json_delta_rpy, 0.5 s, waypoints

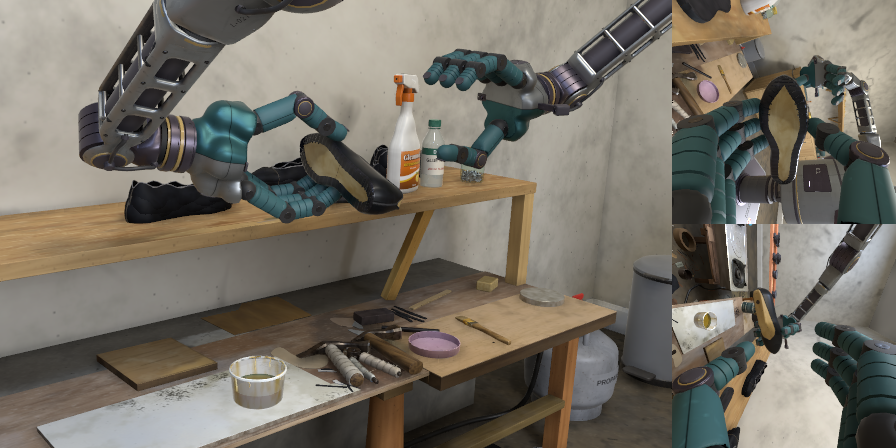R 668 -50 483, -1 99 -13, -8 13 99, 101, tips 0 -66 232, 37 64 234, 0 64 234, -37 64 234. L 729 186 410, -18 -97 -15, -27 -10 96, 76, tips 0 53 231, 37 -48 234, 0 -51 234, -37 -39 235. Camera -190 922 587, 75 -62 -23, -63 -77 3

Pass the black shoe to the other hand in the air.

{"right": {"position": {"x": -18.6, "y": 41.5, "z": -3.4}, "rotation": {"roll": 14.2, "pitch": -0.5, "yaw": 0.1}, "grip": 0.51, "thumb": {"thumb_x": 0.0, "thumb_y": -0.7, "thumb_z": 0.0}, "index": {"index_x": 0.0, "index_y": 0.6, "index_z": 0.0}, "middle": {"middle_x": 0.0, "middle_y": 0.5, "middle_z": 0.0}, "ring": {"ring_x": 0.0, "ring_y": 0.5, "ring_z": 0.0}}, "left": {"position": {"x": -4.2, "y": -51.9, "z": 52.8}, "rotation": {"roll": -13.5, "pitch": 10.4, "yaw": 6.7}, "grip": 0.30, "thumb": {"thumb_x": 0.0, "thumb_y": -27.3, "thumb_z": -6.9}, "index": {"index_x": 0.0, "index_y": 14.5, "index_z": -2.8}, "middle": {"middle_x": 0.0, "middle_y": 14.7, "middle_z": -2.9}, "ring": {"ring_x": 0.0, "ring_y": 15.1, "ring_z": -4.0}}}
